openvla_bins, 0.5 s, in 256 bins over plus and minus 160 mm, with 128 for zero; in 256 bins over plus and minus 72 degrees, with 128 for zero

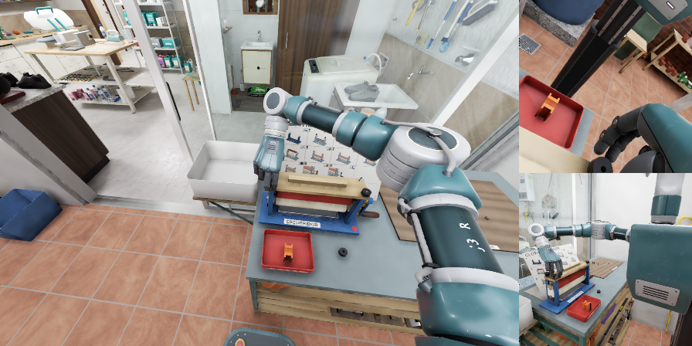R 40 25 556, -2 69 72, -25 70 -67, 29, tips 15 25 124, 24 69 126, 7 69 125, -10 40 66, -21 39 59. Base. Camera 620, 0 -69 -72

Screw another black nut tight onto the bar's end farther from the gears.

128 128 128 128 93 91 77 128 128 128 128 128 128 128 128 128 128 128 128 128 128 128 128 128 128
